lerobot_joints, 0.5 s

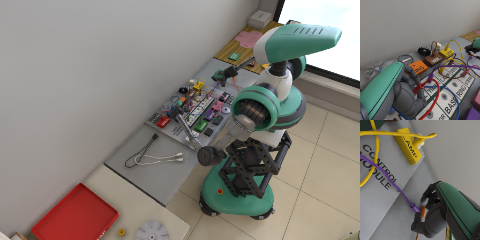R joints 64 73 -98 119 14 -65 65, 426 -339 840, 2 -42 -91, 100 4 0, 14, tips 17 27 106, 17 67 107, 6 44 74, -10 40 66, -22 39 59. L joints 20 33 -30 96 76 -54 9, 451 46 873, -31 -64 -70, -91 41 3, 2, tips 17 -35 106, 18 -58 109, 7 -46 63, -10 -43 56, -22 -42 51. Torso joints 317. Base. Camera -98 951 1942, 37 -55 -75, -83 -56 0
{"right_j1.pos": 64.5, "right_j2.pos": 72.6, "right_j3.pos": -98.5, "right_j4.pos": 118.8, "right_j5.pos": 14.3, "right_j6.pos": -64.8, "right_j7.pos": 65.1, "right_grip.pos": 14, "right_thumb_x.pos": 17.5, "right_thumb_y.pos": 26.7, "right_thumb_z.pos": 106.3, "right_index_x.pos": 17.2, "right_index_y.pos": 67.2, "right_index_z.pos": 107.3, "right_middle_x.pos": 6.4, "right_middle_y.pos": 43.5, "right_middle_z.pos": 74.1, "right_ring_x.pos": -9.5, "right_ring_y.pos": 39.8, "right_ring_z.pos": 66.4, "right_little_x.pos": -21.5, "right_little_y.pos": 39.2, "right_little_z.pos": 59.4, "left_j1.pos": 19.7, "left_j2.pos": 32.8, "left_j3.pos": -30.3, "left_j4.pos": 96.2, "left_j5.pos": 76.1, "left_j6.pos": -53.8, "left_j7.pos": 9.1, "left_grip.pos": 2, "left_thumb_x.pos": 17.2, "left_thumb_y.pos": -34.7, "left_thumb_z.pos": 106.4, "left_index_x.pos": 18.3, "left_index_y.pos": -58.0, "left_index_z.pos": 108.8, "left_middle_x.pos": 6.7, "left_middle_y.pos": -45.6, "left_middle_z.pos": 62.7, "left_ring_x.pos": -10.0, "left_ring_y.pos": -43.4, "left_ring_z.pos": 55.6, "left_little_x.pos": -22.1, "left_little_y.pos": -42.3, "left_little_z.pos": 50.8, "t1.pos": 317.1, "forward.pos": 0.0, "left.pos": 0.0, "turn_left.pos": 0.0}

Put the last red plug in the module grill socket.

{"right_j1.pos": 62.2, "right_j2.pos": 70.8, "right_j3.pos": -99.0, "right_j4.pos": 116.0, "right_j5.pos": 11.5, "right_j6.pos": -62.7, "right_j7.pos": 67.6, "right_grip.pos": 14, "right_thumb_x.pos": 17.5, "right_thumb_y.pos": 26.9, "right_thumb_z.pos": 107.0, "right_index_x.pos": 17.0, "right_index_y.pos": 67.1, "right_index_z.pos": 107.2, "right_middle_x.pos": 6.4, "right_middle_y.pos": 43.6, "right_middle_z.pos": 73.9, "right_ring_x.pos": -9.6, "right_ring_y.pos": 39.8, "right_ring_z.pos": 66.5, "right_little_x.pos": -21.4, "right_little_y.pos": 39.2, "right_little_z.pos": 59.4, "left_j1.pos": 20.0, "left_j2.pos": 31.8, "left_j3.pos": -30.7, "left_j4.pos": 94.0, "left_j5.pos": 76.5, "left_j6.pos": -53.3, "left_j7.pos": 7.3, "left_grip.pos": 0, "left_thumb_x.pos": 18.1, "left_thumb_y.pos": -41.1, "left_thumb_z.pos": 104.0, "left_index_x.pos": 19.6, "left_index_y.pos": -51.1, "left_index_z.pos": 104.8, "left_middle_x.pos": 6.7, "left_middle_y.pos": -45.6, "left_middle_z.pos": 62.8, "left_ring_x.pos": -10.1, "left_ring_y.pos": -43.5, "left_ring_z.pos": 55.3, "left_little_x.pos": -21.7, "left_little_y.pos": -42.3, "left_little_z.pos": 50.9, "t1.pos": 317.1, "forward.pos": 0.1, "left.pos": 0.1, "turn_left.pos": 0.0}
